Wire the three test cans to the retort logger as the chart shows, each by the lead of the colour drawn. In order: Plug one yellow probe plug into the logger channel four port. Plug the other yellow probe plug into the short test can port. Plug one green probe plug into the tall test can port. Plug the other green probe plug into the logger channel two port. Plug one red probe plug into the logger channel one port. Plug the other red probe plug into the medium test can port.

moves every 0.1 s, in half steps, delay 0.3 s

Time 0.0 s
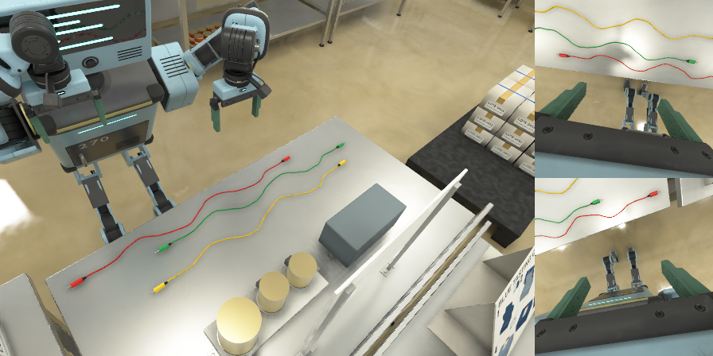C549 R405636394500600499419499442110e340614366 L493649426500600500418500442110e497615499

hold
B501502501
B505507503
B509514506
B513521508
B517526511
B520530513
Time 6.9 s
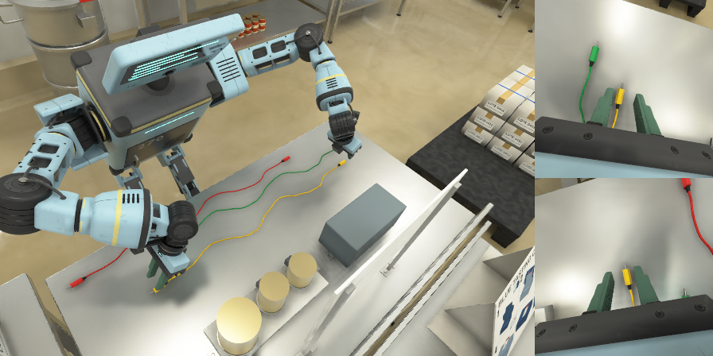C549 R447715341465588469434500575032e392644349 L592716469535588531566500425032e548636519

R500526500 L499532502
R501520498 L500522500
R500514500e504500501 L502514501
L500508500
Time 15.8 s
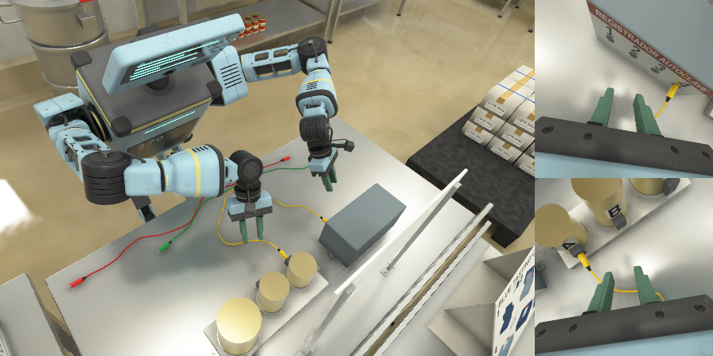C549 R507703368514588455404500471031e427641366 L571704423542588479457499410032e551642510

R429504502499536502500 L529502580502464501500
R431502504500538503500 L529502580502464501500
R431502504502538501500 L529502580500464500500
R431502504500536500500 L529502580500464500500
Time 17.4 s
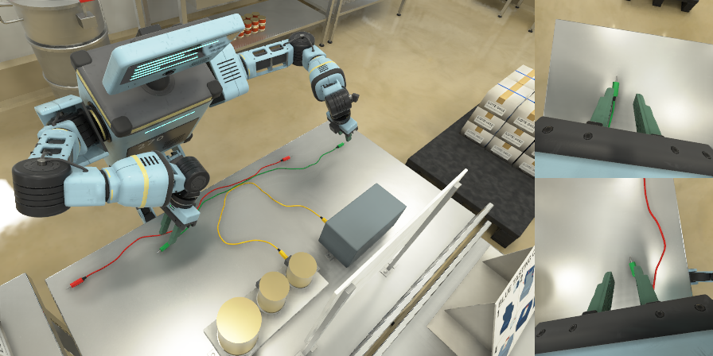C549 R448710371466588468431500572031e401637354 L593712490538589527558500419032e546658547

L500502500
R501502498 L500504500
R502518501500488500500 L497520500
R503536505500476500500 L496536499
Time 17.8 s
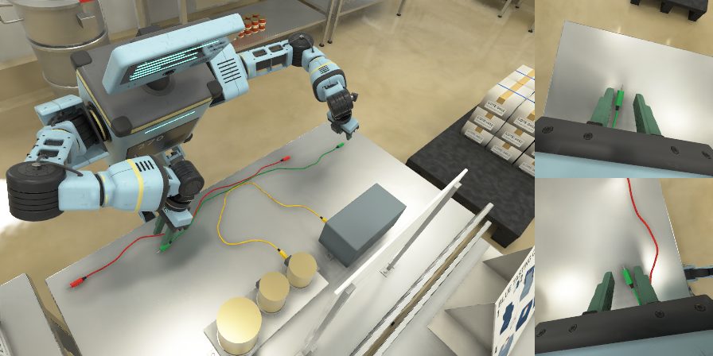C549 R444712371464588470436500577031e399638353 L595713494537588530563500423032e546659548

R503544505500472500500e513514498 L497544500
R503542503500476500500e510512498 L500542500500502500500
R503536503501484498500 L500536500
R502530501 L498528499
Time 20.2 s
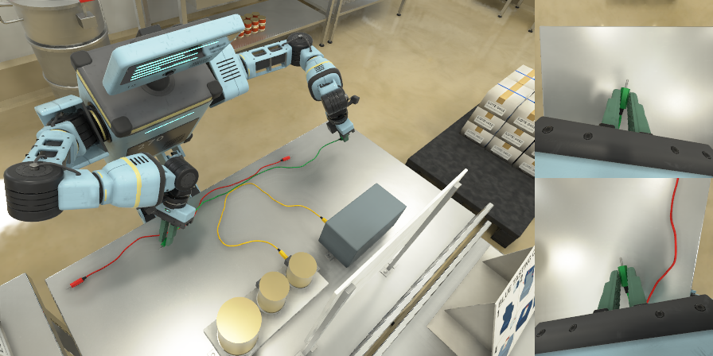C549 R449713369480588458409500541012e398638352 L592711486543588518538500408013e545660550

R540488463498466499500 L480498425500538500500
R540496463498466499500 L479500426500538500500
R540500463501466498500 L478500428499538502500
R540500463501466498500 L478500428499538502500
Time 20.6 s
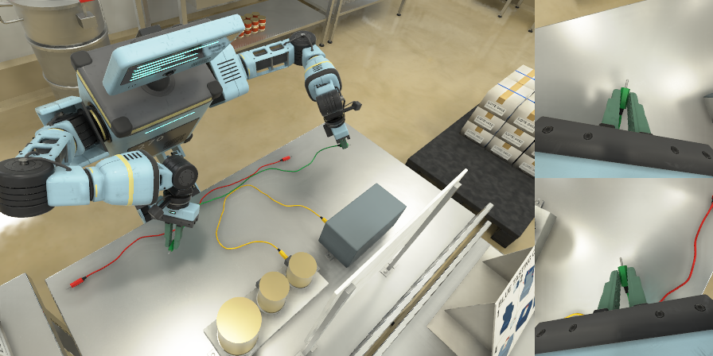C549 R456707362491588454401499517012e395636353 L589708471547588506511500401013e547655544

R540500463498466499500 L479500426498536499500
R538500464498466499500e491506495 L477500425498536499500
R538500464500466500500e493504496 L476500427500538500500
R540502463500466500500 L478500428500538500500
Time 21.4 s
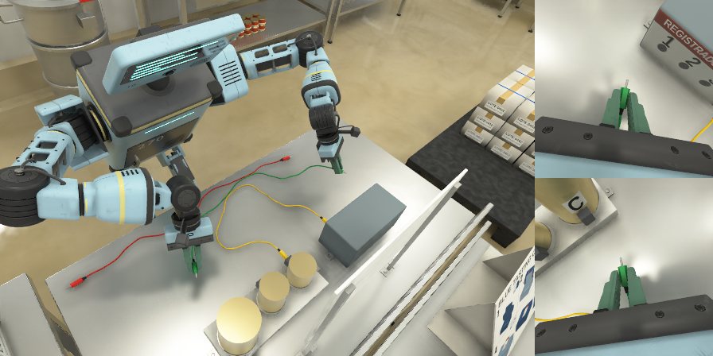C549 R473707347515589456406499467012e392640350 L579708440543588480457500410013e551647527

R533526471500466500500 L495526435498536499500
R527530478500472500500 L505534451498528499500
R519526484498480499500 L509532471498520499500
R509518492 L506520487
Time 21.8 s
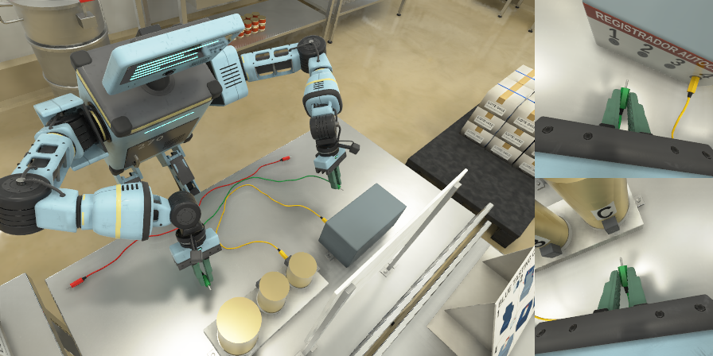C549 R481711340525589461417499444012e392644349 L576711424535589469434500425013e552646517

R501506496 L503506497
hold
hold
R502498486 L514500496502500501500
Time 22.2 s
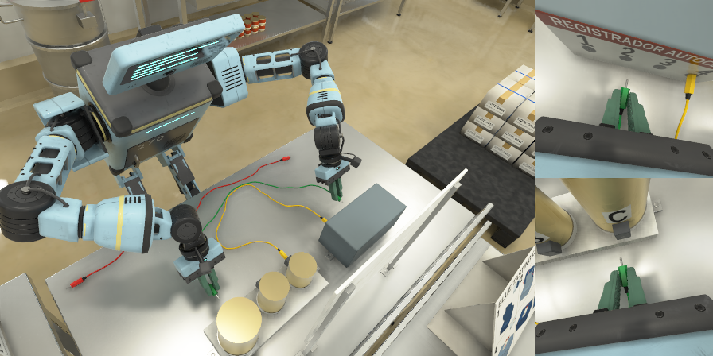C549 R485715337530588464425499434012e393649347 L577716418531588464425500434013e553648512

R505498470503498500500 L525498490
R509498468 L526498485
R509498474500500500500 L520498486
R510498482 L515500486
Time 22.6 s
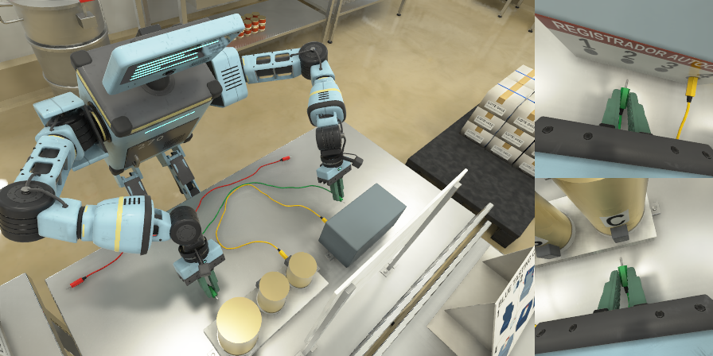C549 R485715335531588464425500434012e392649347 L579716418531588465425500434013e553648511

R509500487 L510500488
R510500488 L510500488
R510500488 L510500488
hold
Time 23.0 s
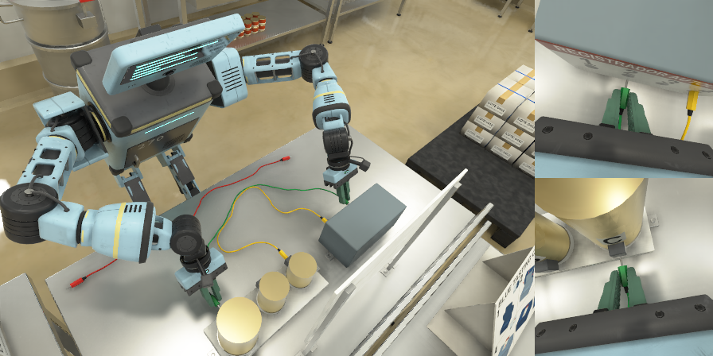C549 R487715330531589465425500434012e394650347 L583716415531588465425500434013e553649508

hold
hold
hold
R506500490 L508500491
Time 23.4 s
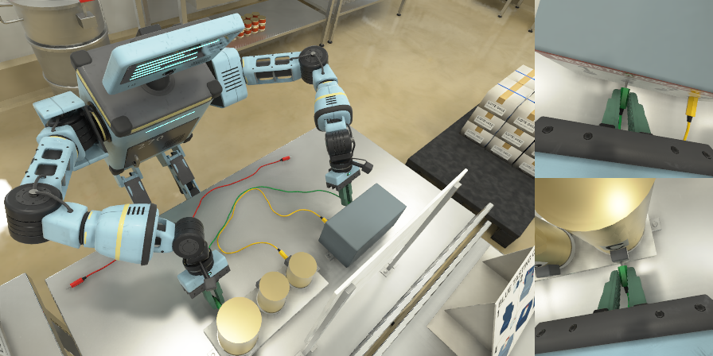C549 R489715328531589466425500434012e395651348 L585716414531589465425500434013e553649505

R510500485 L513500485
R513500482 L516500482
R515500479e513498503 L516500482
Re510494503 L516500482
hold
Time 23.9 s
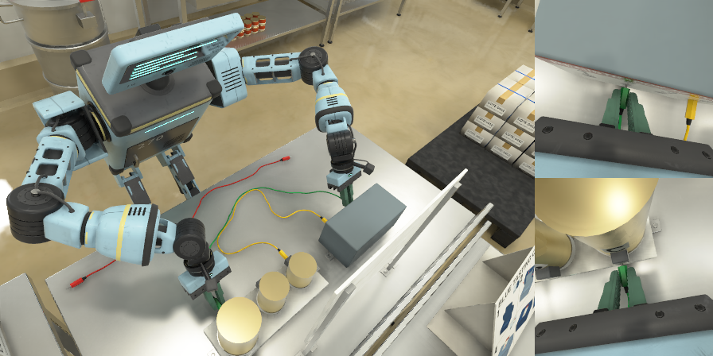C549 R489715328530589466425500434012e396651348 L586716413530589466425500434013e553649504

hold
hold
R502500494 L504500495
R497500500 L499500502
R496500502 L497500503
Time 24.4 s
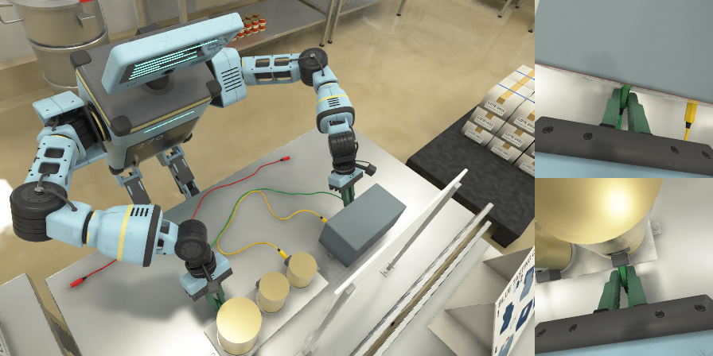C549 R490715327530589466425500434012e398651348 L586716412530589466425500434013e553649502

hold
hold
R497498500500500500519 L499498502500500500519
hold
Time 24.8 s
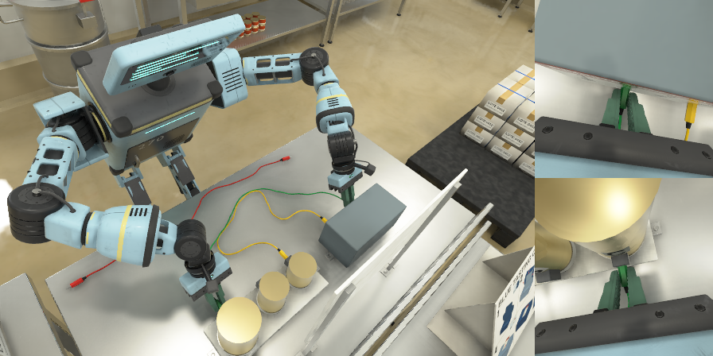C549 R490715327531589465425500434012e396650348 L586716412531588465425500434013e553649504

hold
R499500502
L500502500
hold
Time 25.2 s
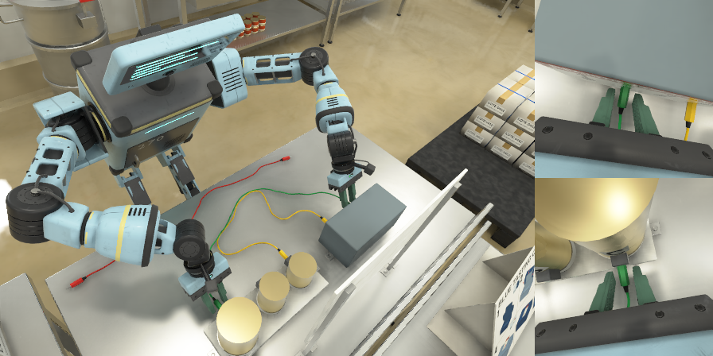C549 R490715327531588465425500434031e396650348 L586716412531588465425500434032e553649504

hold
hold
R493478508 L493478508
R484458515500502500500 L487458515e498486524
R467446519500512500500 L479448527500490500500e496482529
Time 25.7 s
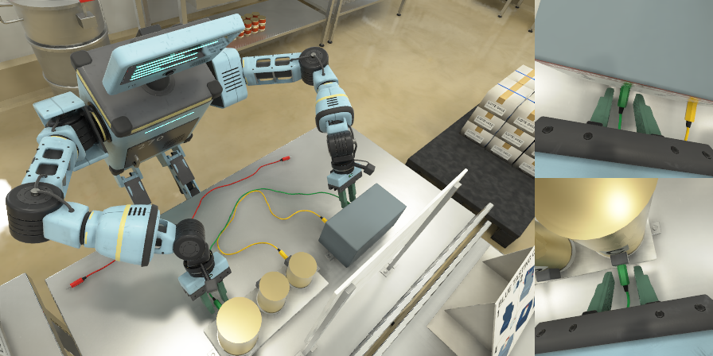C549 R489715327531589465425500434031e396650348 L586716412531588465425500434032e553649504

R450452518500522500500 L473456535500478500500
R437466515500530500500 L469468539500470500500
R427484511502534501500 L469482542500466500500
R426496510502536501500 L468492544500464500500
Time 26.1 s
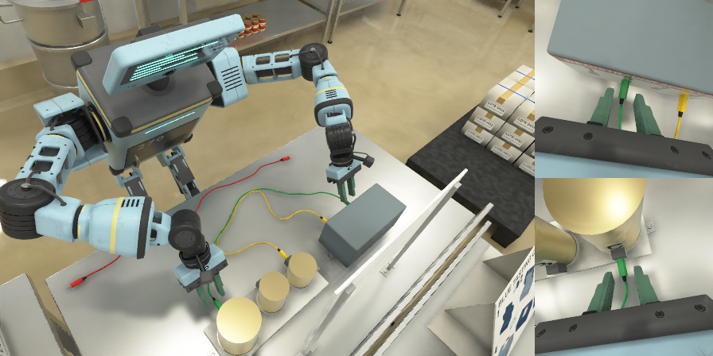C549 R486707330530589464423500437031e392646348 L584709415532588466427500432032e552646508

R423502510500538500500 L467500545502464501500
R423504510499538502500e458488503 L465502547502464501500
R421502509500536503500e458492503 L465502547500464500500
R423502510502536501500e457512498 L465504547500464500500
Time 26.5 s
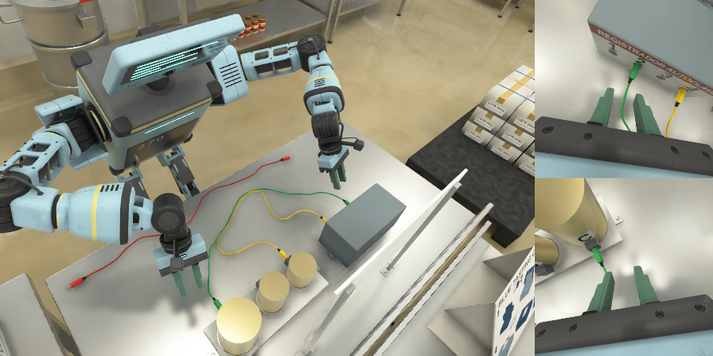C549 R471703332520589458410501457031e383642348 L577704424540588474445500416032e551642514

R423504510502536501500e456522496 L464504545502464501500e499498507
R421504509502536501500 L464504545502464501500
R423502510500536500500 L465504547500464500500
R421502512499538502500 L465502547500464500500
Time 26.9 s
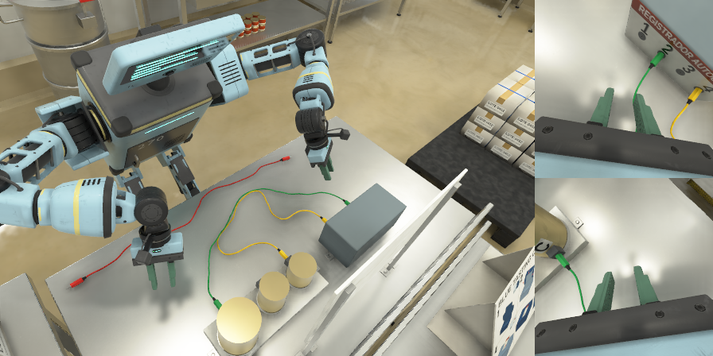C549 R454703334508588454401500483031e373642348 L569704434545588485470500405032e550640517

R421504512500538503500 L464502545502464501500
R424504511502536501500 L461504545502462501500
R424504511502536501500 L461504545500462500500
R421504512502536501500e453508512 L464506545500464500500e500502503
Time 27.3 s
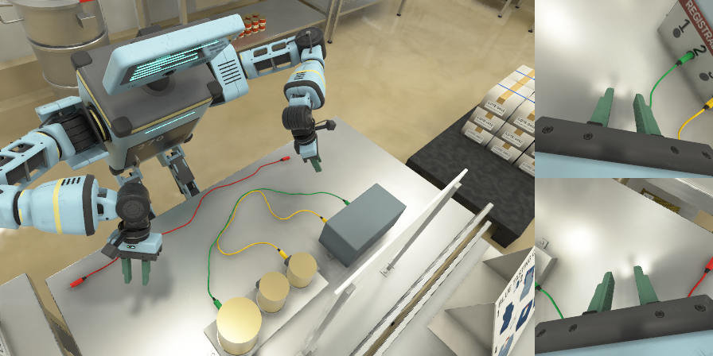C549 R437704336496588453401501511031e363645349 L561705444547588498496500400032e549639518

R423504513500536500500 L464508545502464501500
R426508513499536502500 L464512545502464501500
R424514511500538503500 L462516544500464500500
R426522513502538501500 L463520542500464500500
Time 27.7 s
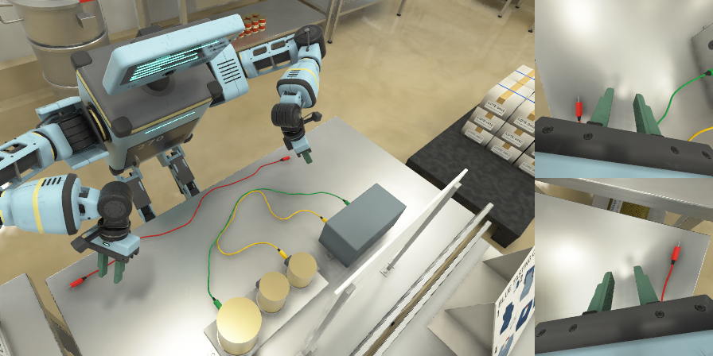C549 R420705338483589457407500537031e353648350 L553706454546588511524499403032e549638519

R429526512500536500500e450546515 L465522541500464500500
R438528510500532500500e460538516 L466524539500466500500
R451524508502526501500e470528514 L471524533502470501500
R474514506500516503500e484512507 L483514520502482501500
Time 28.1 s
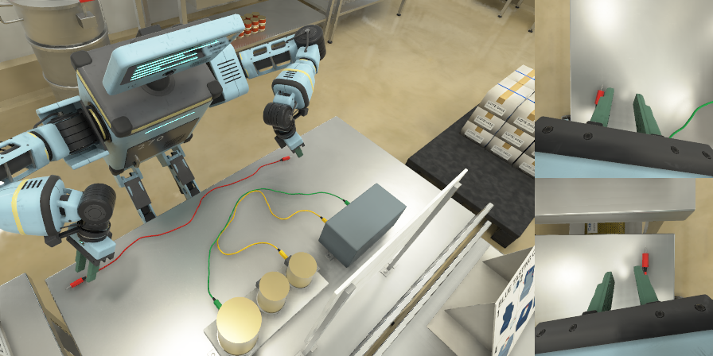C549 R404707340472589463421500561031e342653353 L545709463541588522549500413032e549638519

R492506503
R500500500500500500500
L500500500
hold
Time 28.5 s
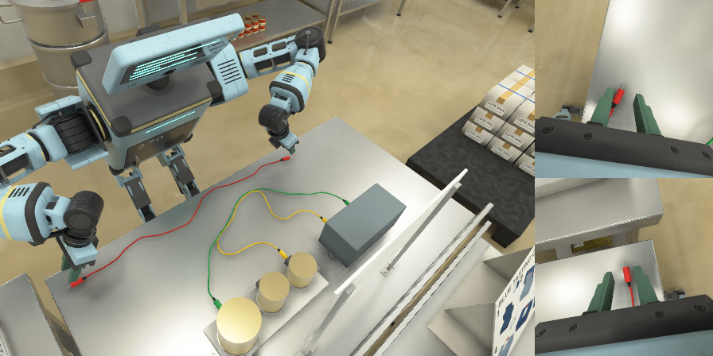C549 R393712342465588469434500575031e335660356 L539713470536588531565500424032e550639519

hold
hold
R500520500 L499518502500514500500
R500538500 L500534503500528500500
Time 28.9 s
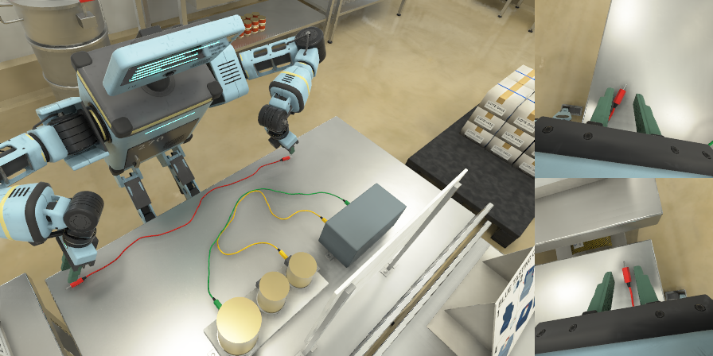C549 R393712342465588469434500575031e334660356 L538713470535588531566500424032e550640519

R500544500 L500542503500534500500
R500540500 L500542503500534500500
R500534500 L499538502500522500500
R500528500 L500532500500510500500e508518497
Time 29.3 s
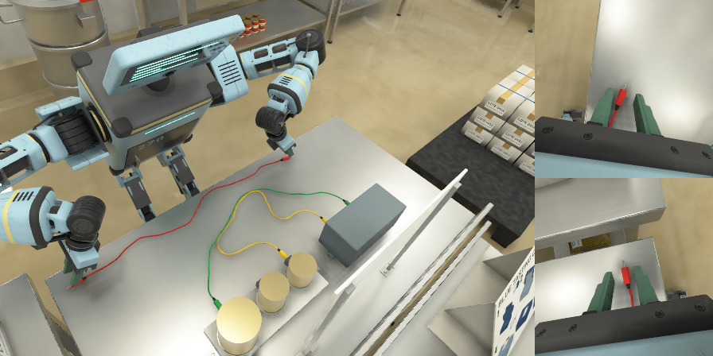C549 R393718342465588470434500575031e335661356 L538718470539588526555500416032e550641519

R500520500 L501522498e507516495
R500514500 L500516500
R500508500
hold
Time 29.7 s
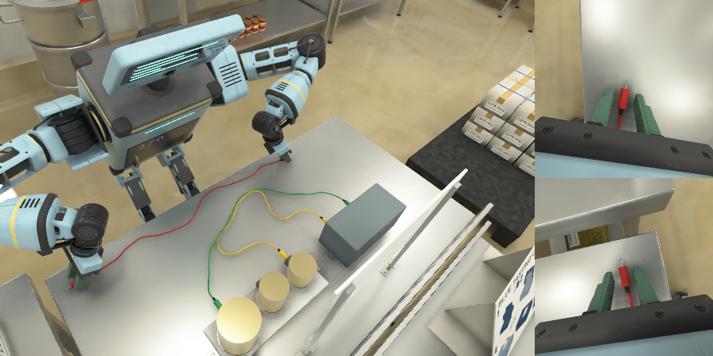C549 R393724342465588469434500575031e336662355 L538726470542588520543500409032e552645519

L500506500
R500500500500500500469 L500506500499498502469
hold
hold
hold
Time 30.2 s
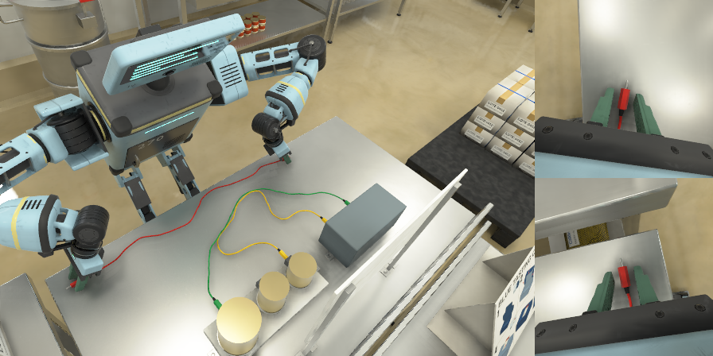C549 R393726342465589469434500575031e336663355 L538727470543588520543500410032e552646518

hold
hold
hold
hold
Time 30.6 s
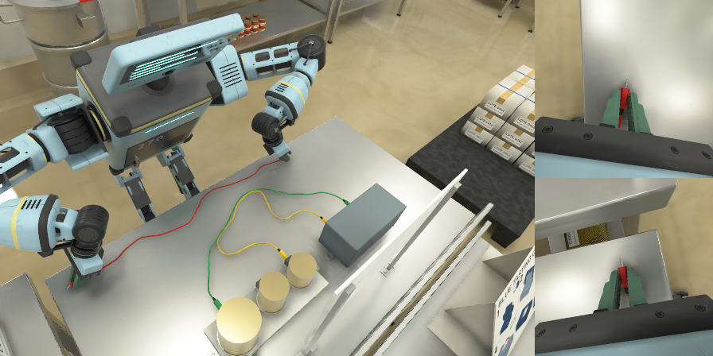C549 R393726342465589469434500575012e336663355 L538727471542588521543500410013e552646519

R506478500500496500500 L507488495498504499500
R511452499500490500500 L508468494498508499500
R524430500500478500500 L509450492500516500500
R537424503500470500500 L510444488502526501500
R561438505500466500500 L518446482500530500500
R583458508500464500500e565452477 L527452478500530500500
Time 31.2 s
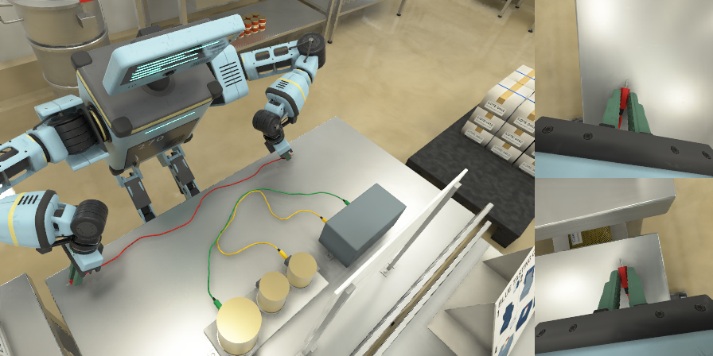C549 R395719342467589468430500571012e335662355 L539722470543588518539500408013e551645521

R596480511500464500500 L536462470500528500500
R602492514500464500500 L543474466500530500500
R602500514500462500500 L547486461500530500500e501512514
R602500514501462498500 L548494460500530500500
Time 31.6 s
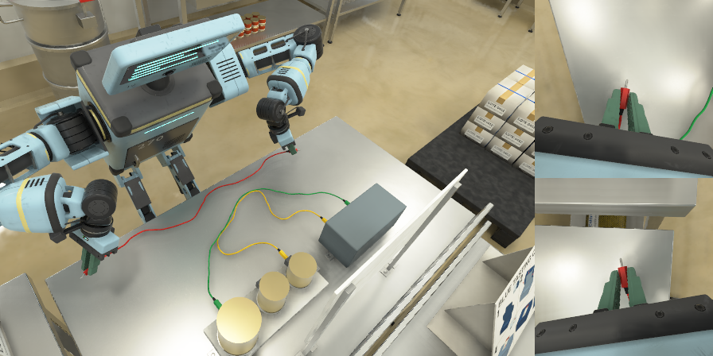C549 R409707344476588460414500551012e344654352 L544711466546588508518500402013e549642528

R602500514500464497500e582478491 L547498461500530500500
R602500514500464497500e580478495 L547498461498530499500
R602500514500462500500 L547500461498530499500
R602500514500462500500 L547500461500530500500
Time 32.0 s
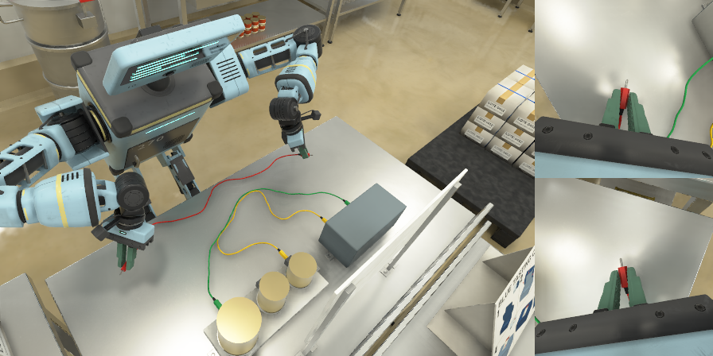C549 R431707347488589455403499526012e362648348 L554709457546589498496500400013e549643530

R602500514500464497500 L548500460500530500500
R600500515500464497500 L545500460500530500500
R602500516501464498500e570496510 L545500460498530499500
R602500516500464500500 L545498460497530500500
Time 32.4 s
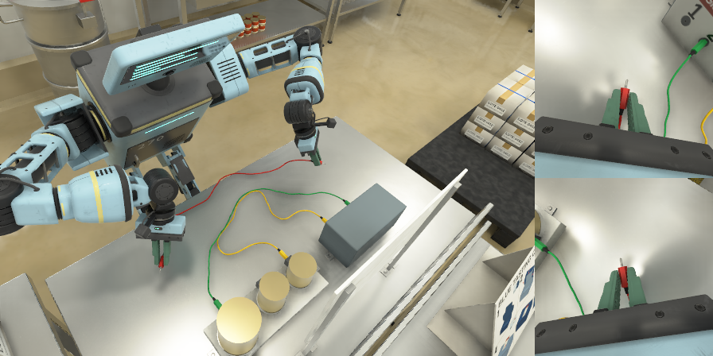C549 R453707351500589454400499498012e380644347 L564709449545589488474500403013e549644530

R600500515498462499500 L545500460499530502500
R600500515500462497500 L545500460500530500500
R600500515501464498500 L544506461500530500500
R600504512500464500500 L542512460498530499500
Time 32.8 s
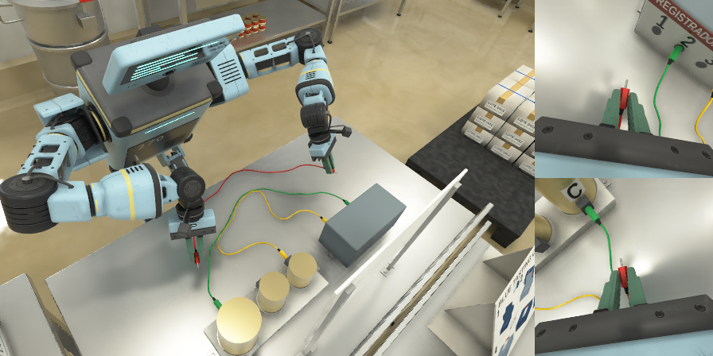C549 R475707355513589455404499471012e396644350 L574709441541589478453500412013e550645528

R593516506498466499500 L538520464498528499500
R580528495500468497500 L532526466498528499500
R553536488501476498500 L522528471500522500500e508522481
R528534482500486500500 L514526481500512500500e506518487
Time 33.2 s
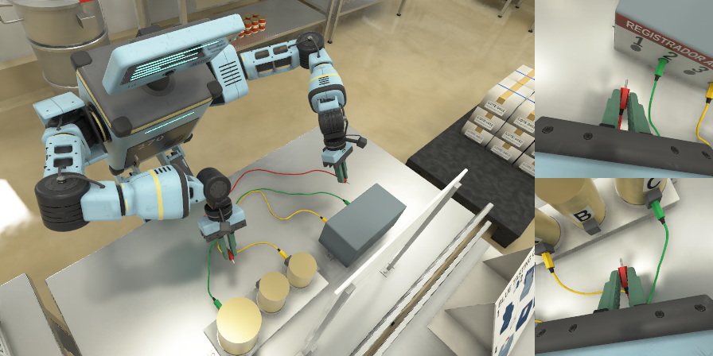C549 R497708359524589461415499447012e409647353 L584711432535589470435500424013e551645523

R510520488498494499500 L507514492
R501508496 L501504498500502500500
R498500499500500500500
hold
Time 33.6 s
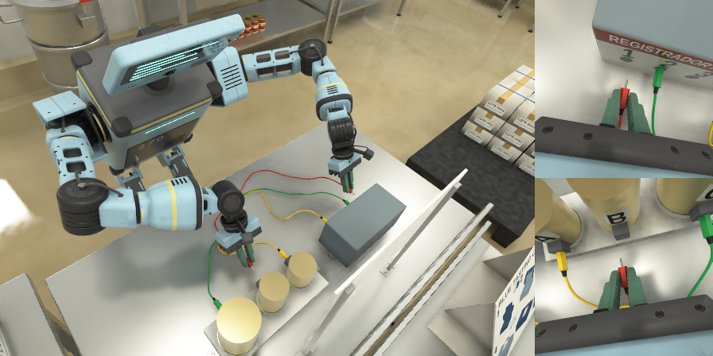C549 R507715356530589465425500434012e416653355 L588717427531589465425500433013e553649519

hold
R502498486 L512498495
R504498474 L522498490
R508498472 L525498487
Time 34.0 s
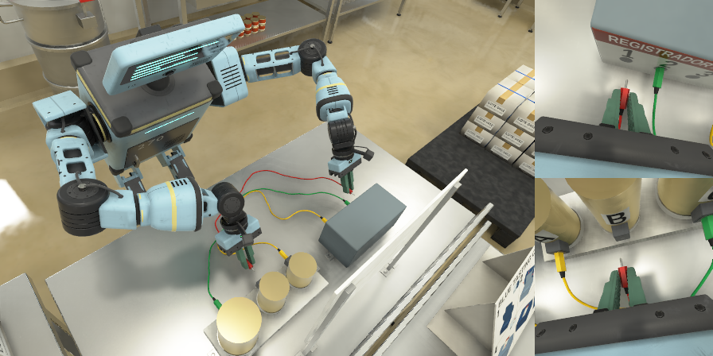C549 R507715356530589465425500434012e416654355 L588717427530589465425500434013e553649518

R508500478 L519500487498500499500
R509500484 L516498487
R509500487 L512500489
R510500488 L510500488
